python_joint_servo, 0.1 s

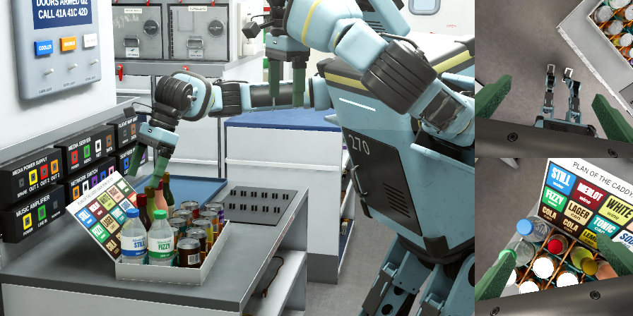R joints 104 24 -74 81 -114 84 41, 642 -111 218, 40 10 -91, 23 -97 0, 110. L joints 135 35 -72 101 118 -115 76, 401 163 435, 0 0 -100, 0 -100 0, 110. Torso joints 454. Base. Camera 916 1370 639, -31 -92 -25, -95 32 0
right.servo_j([1.820, 0.419, -1.286, 1.412, -1.994, 1.464, 0.711])
right.gripper.move(0.110)
left.servo_j([2.352, 0.612, -1.257, 1.763, 2.058, -2.013, 1.323])
left.gripper.move(0.110)
torso.move(0.454)
base.move(0.000, 0.000, 0.000)

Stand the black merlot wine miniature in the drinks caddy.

right.servo_j([1.874, 0.445, -1.261, 1.488, -1.974, 1.578, 0.854])
